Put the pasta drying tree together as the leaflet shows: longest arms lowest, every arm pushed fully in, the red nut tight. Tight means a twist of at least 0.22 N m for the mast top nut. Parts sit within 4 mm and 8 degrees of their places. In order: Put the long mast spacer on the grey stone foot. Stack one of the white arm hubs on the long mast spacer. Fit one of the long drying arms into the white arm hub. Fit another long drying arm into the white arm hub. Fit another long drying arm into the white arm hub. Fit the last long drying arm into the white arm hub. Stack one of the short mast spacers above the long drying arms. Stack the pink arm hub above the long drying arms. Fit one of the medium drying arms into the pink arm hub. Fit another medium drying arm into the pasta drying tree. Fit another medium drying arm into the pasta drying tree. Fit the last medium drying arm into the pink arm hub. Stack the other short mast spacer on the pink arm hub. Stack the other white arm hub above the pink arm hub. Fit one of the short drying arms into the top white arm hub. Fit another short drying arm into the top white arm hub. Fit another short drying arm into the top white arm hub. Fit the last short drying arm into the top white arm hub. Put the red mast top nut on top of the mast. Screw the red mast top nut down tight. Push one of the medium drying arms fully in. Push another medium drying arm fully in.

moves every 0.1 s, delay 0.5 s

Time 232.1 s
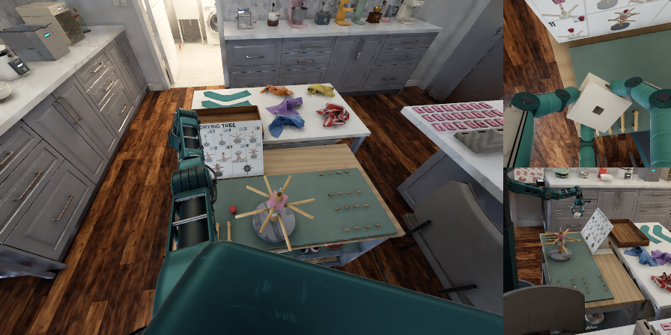C550 R431646385500600500584500445050t500480651i534520652m465520652e464589313 E425550

R500483500i488496497m514497497e500484499
R500483499i488496497m514497497e500484499
R500483499i488496497m513497497e500482499
R500481500i488496497m513497497e500480500
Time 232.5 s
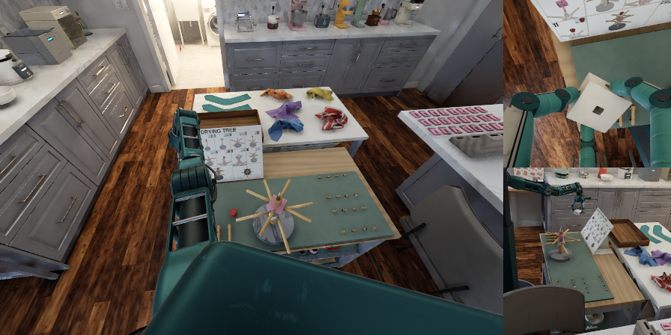C550 R431646386500600500584500445050t500480651i534520652m465520652e464590313 E425550

R500481500i488496497m513497497e500481500
R500481500i488496497m513497497e500482500
R500482500i488496497m513497497e500483499
R500483500i488496497m513497497e500483500
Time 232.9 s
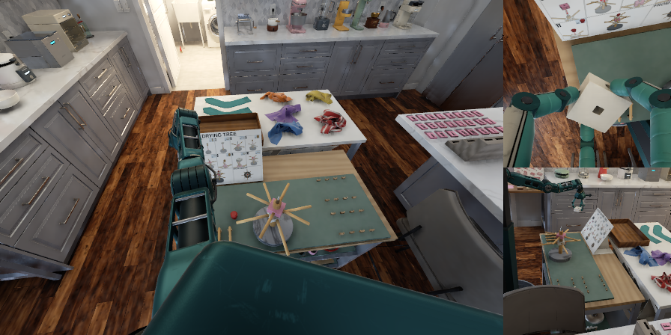C550 R431646385500600500584500445050t500480651i534520652m465520652e464590313 E425550

R500484500i488496497m513497497e500484499
R500484500i488496497m513497497e501484499
R500484499i488496497m513497497e501484499
R500484499i488496497m513497497e500482499
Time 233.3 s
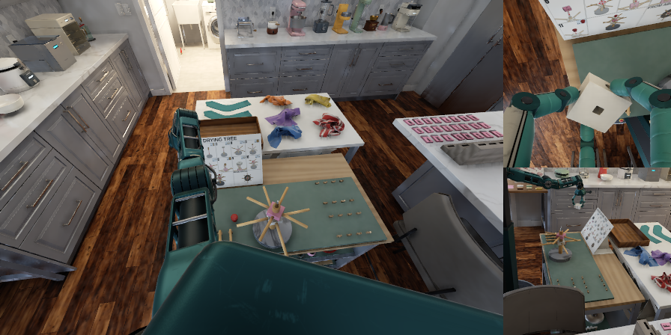C550 R431646386500600500584500445050t500480651i534520652m465520652e464589313 E425550

R500486500i487496497m513497497e501480499
R500490500i487496497m513497497e500485500
R500494500i488496497m513497497e500492500
Ri488496497m513497497e500498499
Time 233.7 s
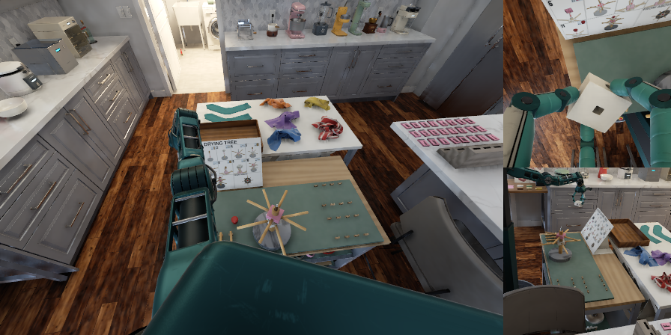C550 R431646386500600500584500445050t500480651i534520652m465520652e464589313 E425550

Ri487496497m513497497
Ri487496497m513497497
Ri487496497m513497497
Ri488496497m513497497
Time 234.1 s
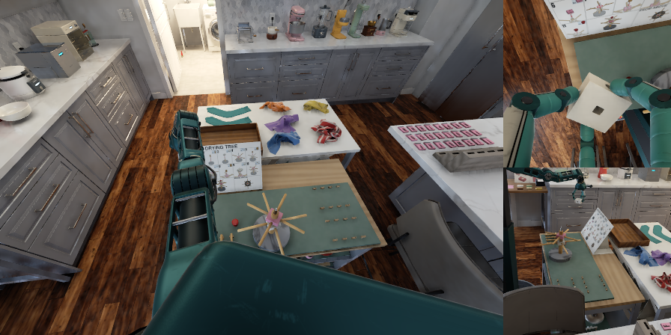C550 R431648386500600500584500445050t500480651i534520652m465520652e464590313 E425550

R504499498i488496497m513497497
R514499495497501500500i487496497m513497497
R527500490494503499500i487496497m513497497
R539499485493506498500i487496497m513497497
R549499481493508497500i487496497m513497497
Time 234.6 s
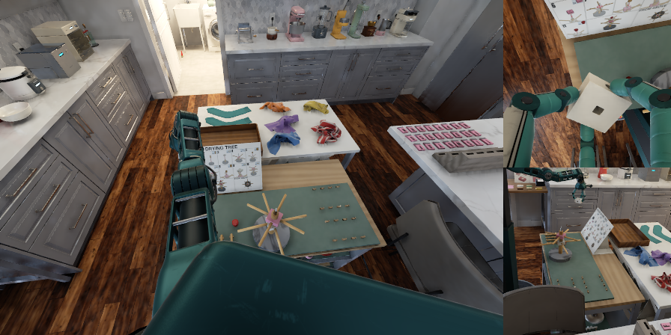C550 R431648385500600500584500445050t500480651i534520652m465520652e464590312 E425550

R555499477493509497500i487496497m513497497
R558499475494509497500i487496497m513497497
R559500474495510496500i487496497m513497497
R558500474496512496500i487496497m513497497
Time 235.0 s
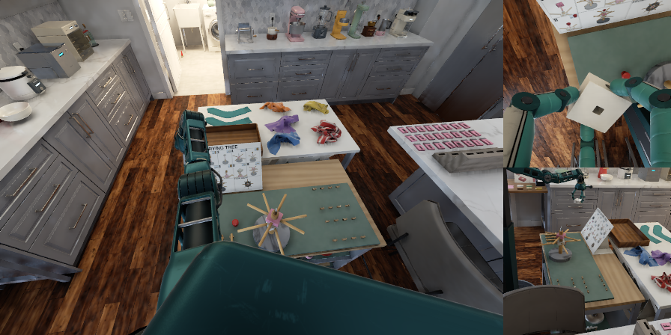C550 R441648382501600494581495442050t500480651i534520652m465520652e470597311 E425550

R558500474498512496500i487496497m513497497
R559501473499513496500i487496497m513497497
R559502472500513496500i487496497m513497497
R559503471501514496500i487496497m513497497
